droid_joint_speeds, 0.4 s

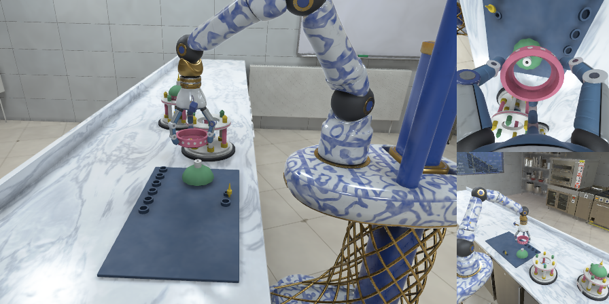R joints -38 35 -55 103 34 60 -12, 511 -21 165, 0 1 -100, 95 -32 0, 97, tips 0 -58 147, 49 28 147, -48 28 147. Torso joints 581. Base. Camera 389 849 509, 1 -91 -41, -100 -2 2

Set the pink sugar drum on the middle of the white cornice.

[0.51, -0.01, -0.06, -0.13, -0.04, 0.15, -0.14, 0.42, 0.000, 0.000, 0.000, 0.000, 0.000, 0.000, 0.000, 0.000, 0.000, 0.000, 0.000, 0.000, 0.000]
